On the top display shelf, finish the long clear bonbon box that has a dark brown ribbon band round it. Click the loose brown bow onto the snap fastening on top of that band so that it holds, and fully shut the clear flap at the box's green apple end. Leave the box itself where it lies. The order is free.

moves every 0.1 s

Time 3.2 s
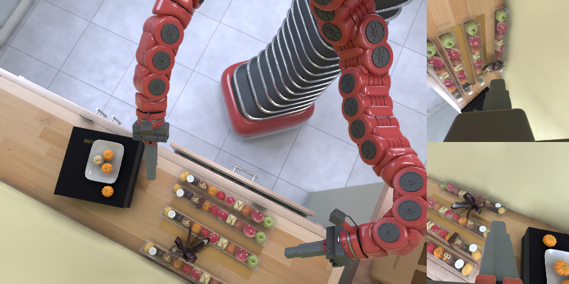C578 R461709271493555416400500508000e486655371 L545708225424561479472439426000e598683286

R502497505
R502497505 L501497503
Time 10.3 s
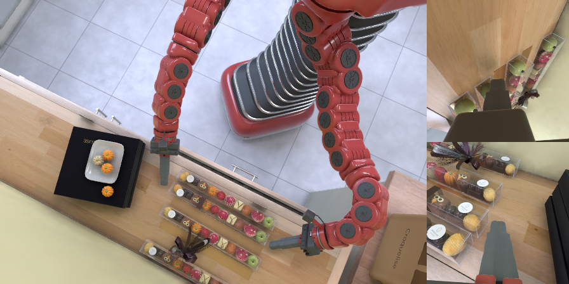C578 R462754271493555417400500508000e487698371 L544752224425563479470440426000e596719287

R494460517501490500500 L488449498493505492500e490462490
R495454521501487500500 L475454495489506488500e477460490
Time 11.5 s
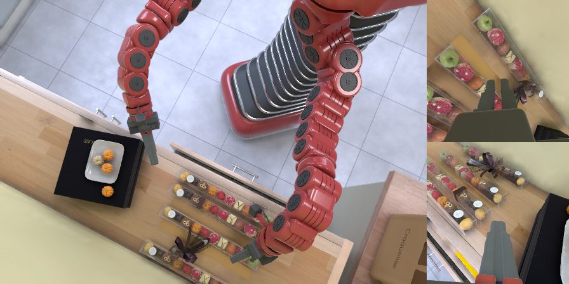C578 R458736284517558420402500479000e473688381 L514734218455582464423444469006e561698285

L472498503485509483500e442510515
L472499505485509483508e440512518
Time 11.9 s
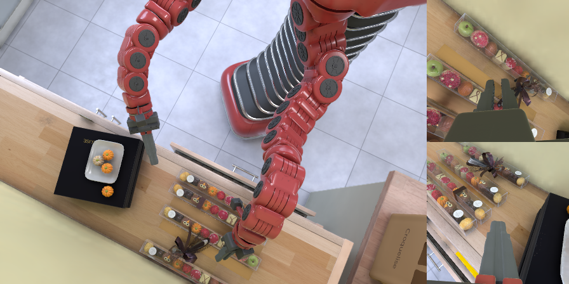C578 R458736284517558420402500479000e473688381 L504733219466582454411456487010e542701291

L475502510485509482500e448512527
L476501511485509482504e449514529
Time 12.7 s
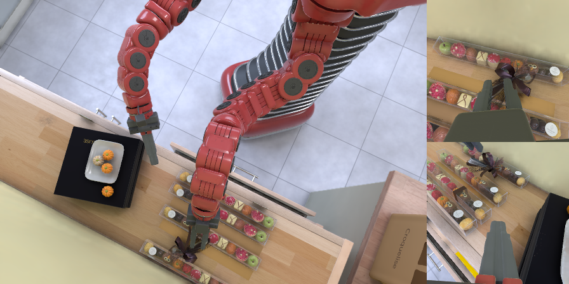C578 R458736284517558420402500479000e473688381 L490736226486574434401494514017e511712313

L484510521486508481500
L485510521486507482500
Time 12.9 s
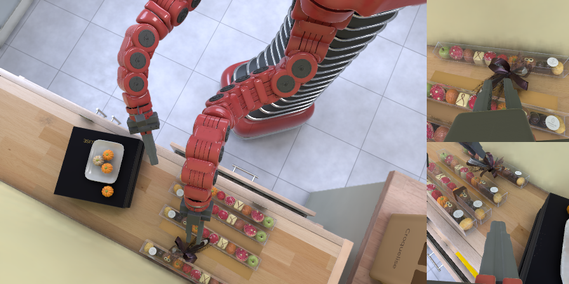C578 R458736284517558420402500479000e473688381 L486738230492569428402509520019e507716320

L488510519489506485500
L491508515491505488500
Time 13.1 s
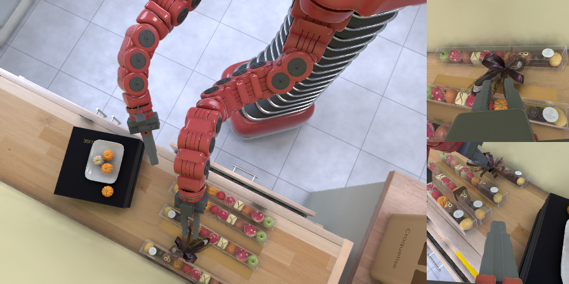C578 R458736284517558420402500479000e473688381 L484741233495564424405520523020e503720326

L495503509
hold
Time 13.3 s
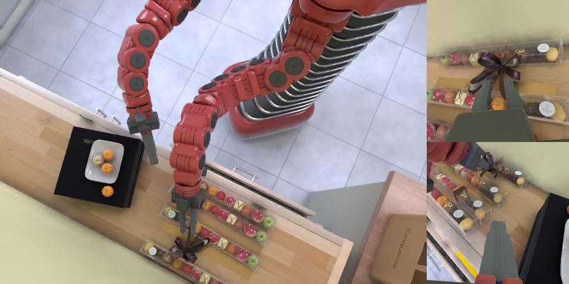C578 R458736284517558420402500479000e473688381 L482742235497561421407526524020e502723329

hold
hold
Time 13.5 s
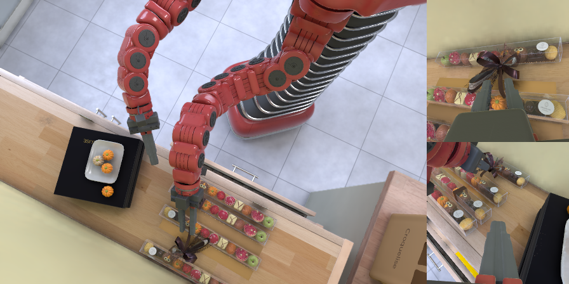C578 R458736284517558420402500479000e473688381 L482742235497561421407527524020e502723330

L501507499497500500500
L501514496495500500500
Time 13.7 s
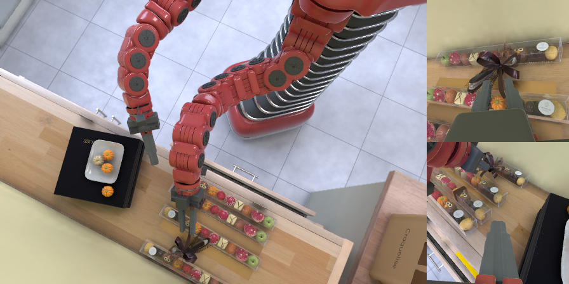C578 R458736284517558420402500479000e473688381 L482742235497561421407527524020e502724330

L501518493495500500500
L501516491496500500500
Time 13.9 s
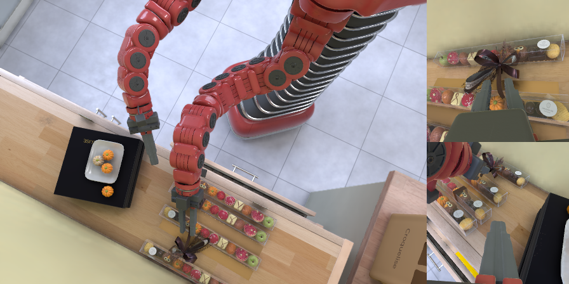C578 R458736284517558420402500479000e473688381 L482746234497558419407528523020e503727331

L501512489
L501510490
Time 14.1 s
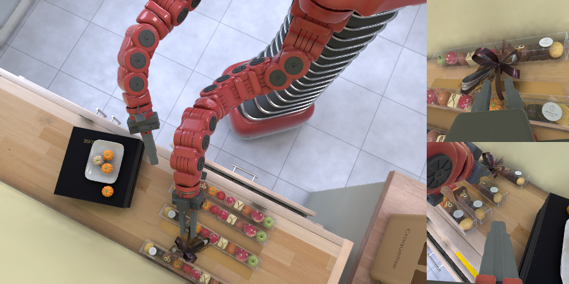C578 R458736284517558420402500479000e473688381 L482749232498557418407529522020e504729330

L501506493499501501500
hold
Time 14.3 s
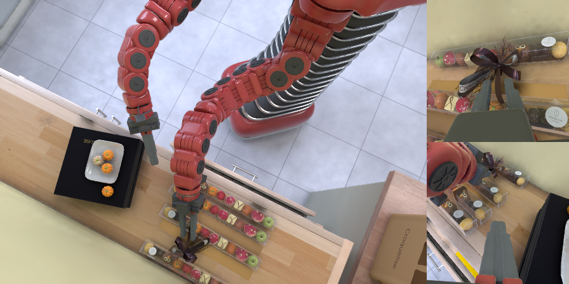C578 R458736284517558420402500479000e473688381 L482750230497557418407529523020e504730328

hold
L501498501500500500500
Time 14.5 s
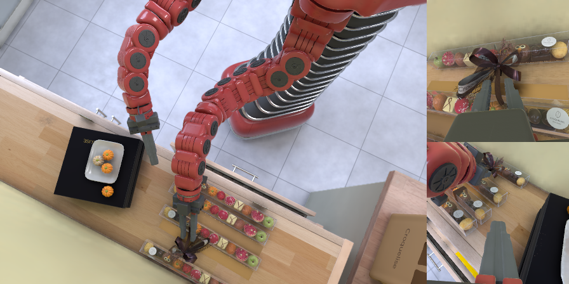C578 R458736284517558420402500479000e473688381 L482750230497556417407528523020e505731328

hold
L501498501500500500480
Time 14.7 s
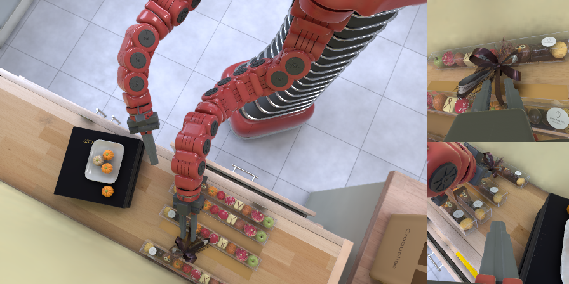C578 R458736284517558420402500479000e473688381 L482750230497556417407528523020e505731328

hold
hold
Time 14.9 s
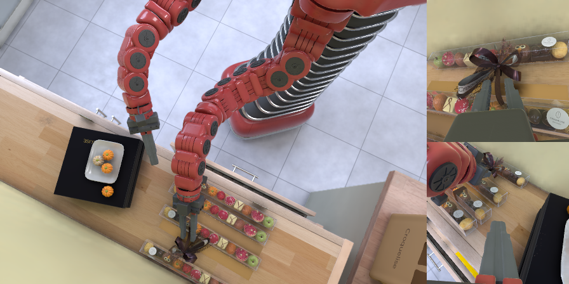C578 R458736284517558420402500479000e473688381 L482750230497556417407528523017e505731328

hold
hold
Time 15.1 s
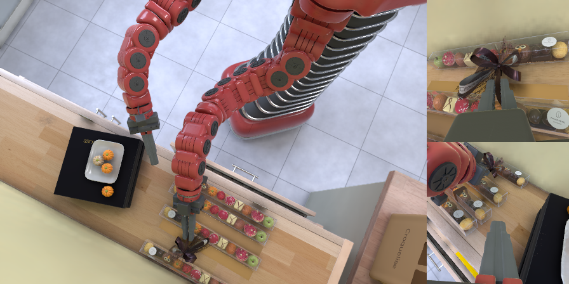C578 R458736284517558420402500479000e473688381 L482750230497556417407528523008e505731328

hold
hold
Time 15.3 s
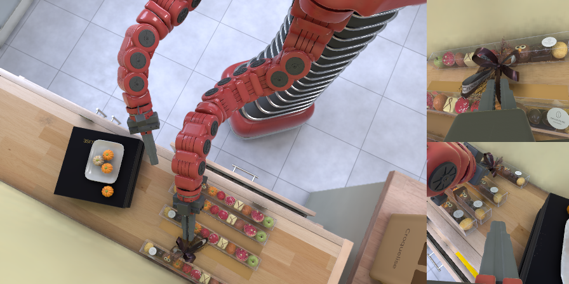C578 R458736284517558420402500479000e473688381 L482750230497556417407528523007e505731328

hold
R504498501499497504500e501509499 L500493502503501503500e500500499
R507498500499494509500 L499487502505503506500
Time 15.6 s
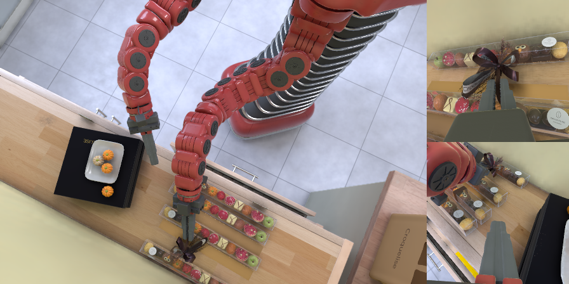C578 R458736284517558420402499479000e473689381 L482750230496557418407528523007e505731328

R510498499499491514500e502508500 L497479503509506510500e507473488
R513496498499489517500e506506498 L493476503512509512500e510464483
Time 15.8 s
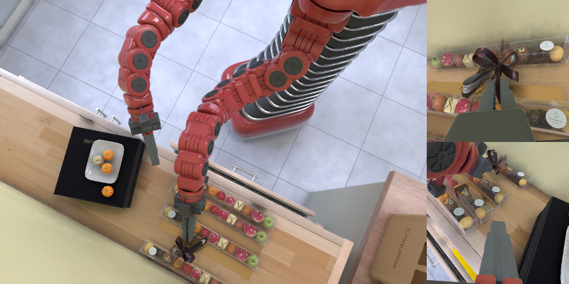C578 R460736283517558421404492474000e474690381 L482748230492560420406522527007e505729326

R514495497498488519500e508506497 L489474505513514511500e513466478
R515496497498487519500 L486478506512518509500
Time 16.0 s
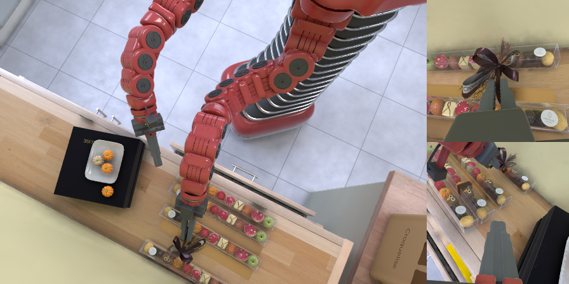C578 R462736283516560421407482468000e475691381 L480744230482565426407513534007e507722323

R513497497498487520500 L484484507510522506500
R514497497498487520500 L486489508508523505500e521488472
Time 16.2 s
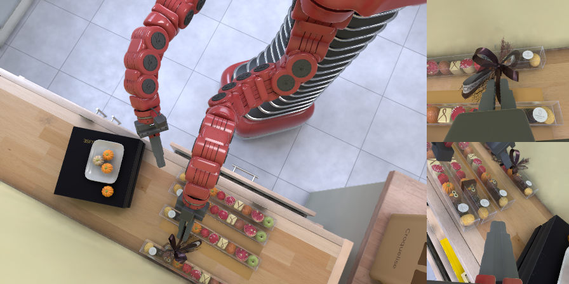C578 R464736282515560422412471461000e477692380 L478741231471568433411507545007e510718319

R514497497498488520500 L491491508506524504500
R514498498499488519500 L496494510505524504500
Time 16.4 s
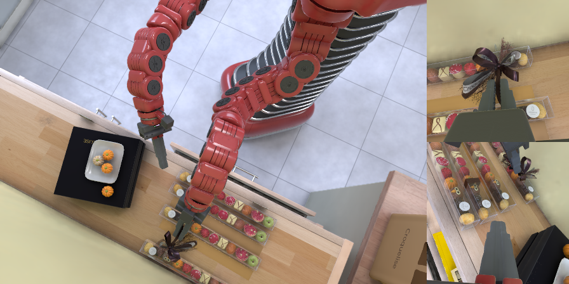C578 R466735281513561422419461456000e478692380 L475740233461570440418503557007e514717315

R514498498499488519500 L500496510504524504500
R514497497499487520500 L503498512504525504500e533501473
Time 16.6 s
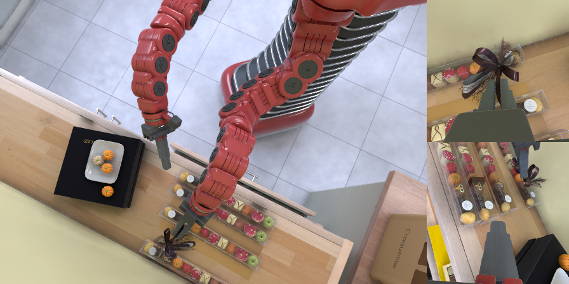C578 R467735280512562422425454452000e480693380 L475739233454570445424501565007e518716311

R514497496498487520500 L506499511503525503500
R513496496498487520500 L509499511502525502500
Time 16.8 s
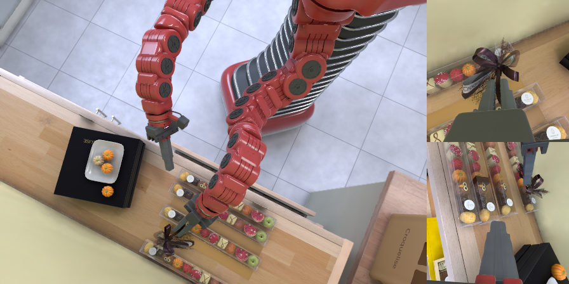C578 R470735280510563423437444446000e482693379 L476739236444570456436497577007e524716307

R514497496498487520500 L510499512501525501500
R513496497498488520500 L512499511500525501500
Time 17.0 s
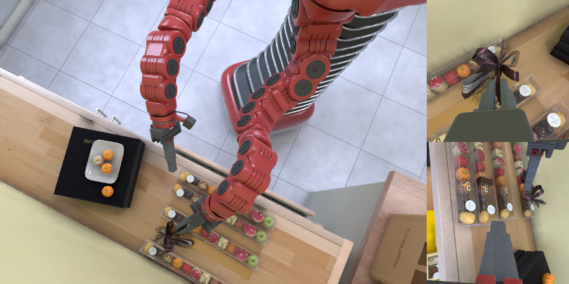C578 R472735278509563423448437442000e484693379 L477739237438570465448497585007e529716303

R513497497498488520500 L512500512500525500500
R513497497498488520500 L513501513501525500500
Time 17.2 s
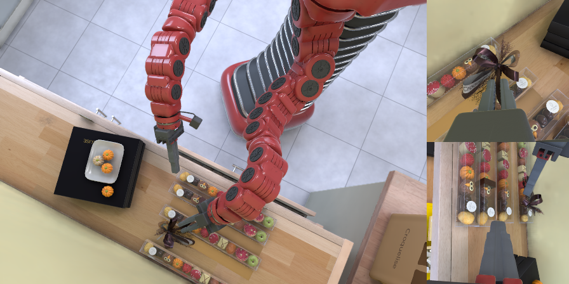C578 R474734278508563423457432440000e486694379 L478739238434570472457497590007e536715298

R513497496499487520500 L514500513501525500500
R513496496499487520500 L514501513501525500500e547483468
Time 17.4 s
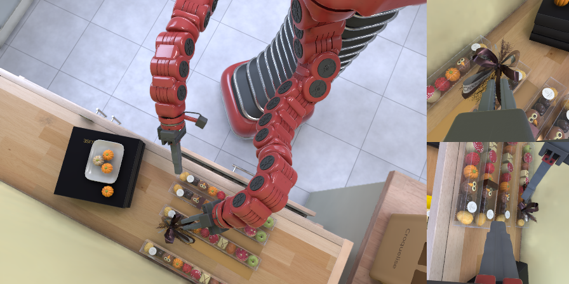C578 R476734277505563423473426438000e487693378 L480740241431570484474497597007e543714293

R513496496499487520500 L515501513500525501500e547479468
R514497496498488520500 L517502513500525501500e545474468
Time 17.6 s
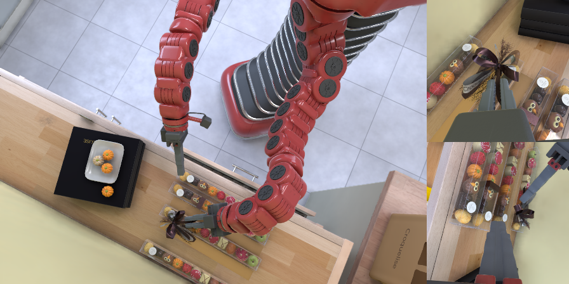C578 R478734276504563423487424437000e489693378 L482740243429570494489497599007e550710288

R513497497498488519500 L518502514501525500500e537470469
R513497497498488519500 L519502513501524500500e529467470
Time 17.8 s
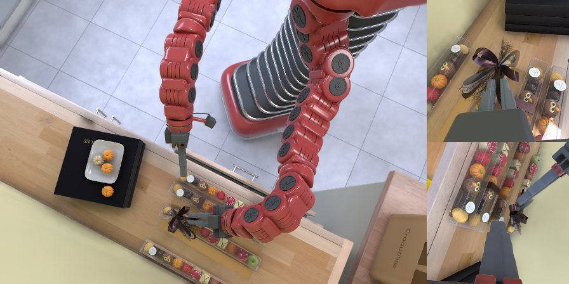C578 R480733275502563422500422437000e491693378 L485741245429570505504497600007e557706283

R513496497499487520500 L521501512501524500500e519468473
R513496496499487520500 L521501513500524500500e512467474
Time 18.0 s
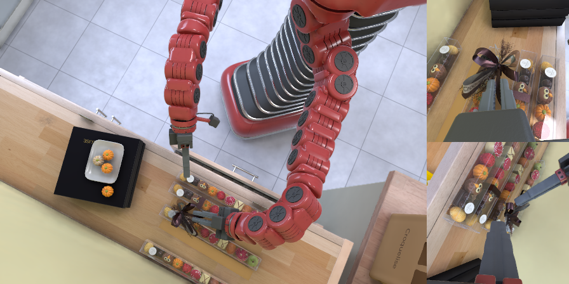C578 R482733274501562422513422438000e492692377 L488742247431570515517496598007e561701279

R514496496498487520500 L522502513500524500500e505469477
R514496496498488520500e510497497 L522502513500522500500e498472479
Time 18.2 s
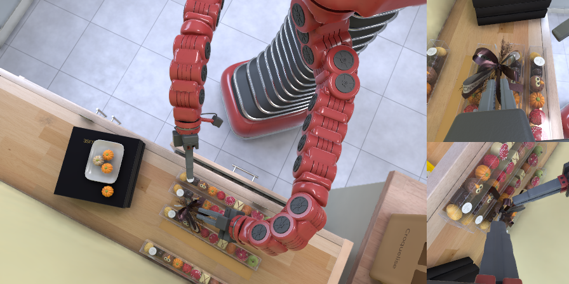C578 R485733273499562421527424441000e494691377 L492742249433570525531496595007e563696275

R513497496498488520500 L520501511500519500500e494478483
R514495496499487520500 L515498510500515500500e493483487
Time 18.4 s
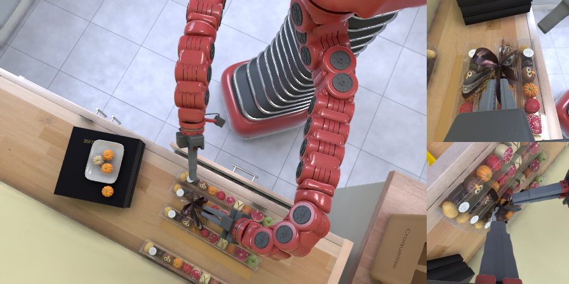C578 R487732272498560420539427444000e496691377 L495743250436570532542496591007e563692272

R513497497499487520500 L510500508e493491493
R513496497499488519500
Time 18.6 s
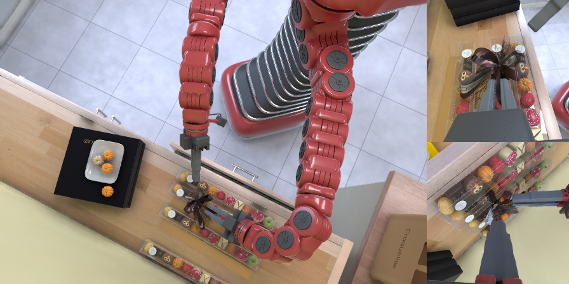C578 R489732271497560420552432448000e498690376 L497742252439570537548496588007e562690271

R512497497498489517500
R510496497499491514500e508508497 Le496499499
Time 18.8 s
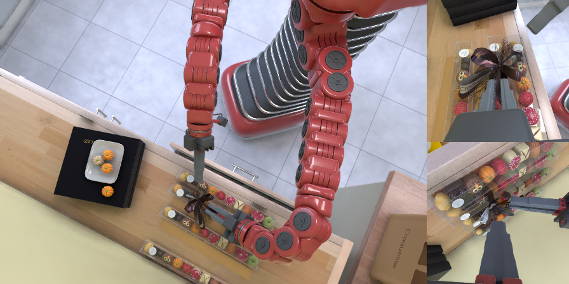C578 R491732271496559419562438452000e499690376 L497743252439570538549496587007e562690270

hold
hold
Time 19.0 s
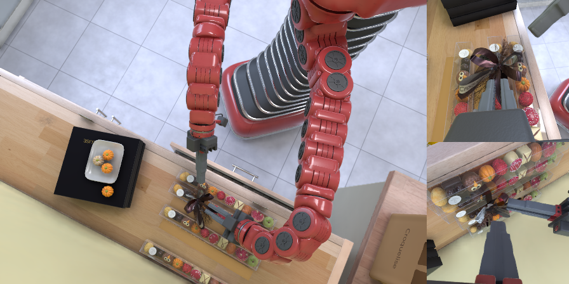C578 R492731270496558419568442455000e500692376 L497743252439570538549496587008e561690270

R501499502
L501498502
